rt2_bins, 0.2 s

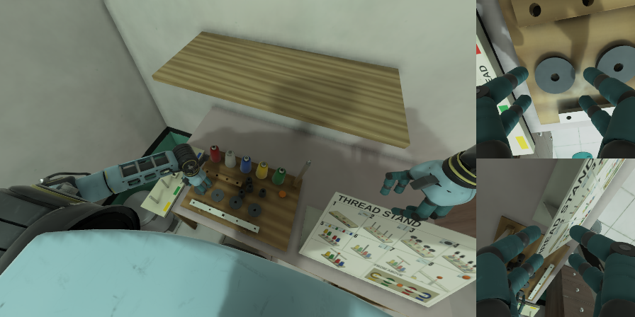R 360 -300 335, -1 0 -100, -91 -41 1, 29, tips 19 -23 131, 19 23 131, -19 23 131, -19 -23 131. L 343 270 51, 0 0 -100, -25 -97 0, 58, tips 19 37 131, 19 -37 131, -19 -37 131, -19 36 131. Base. Head 18 58. Camera 118 21 729, 50 16 -85, 31 -95 0

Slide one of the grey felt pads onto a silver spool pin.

0 128 128 128 128 128 128 187 128 128 128 128 128 128 128 128 128 128 128 128 128 128 124 128 128 128 123 128 128 128 128 128 128 128 128 128 128 128 128 128 128 128 128 128
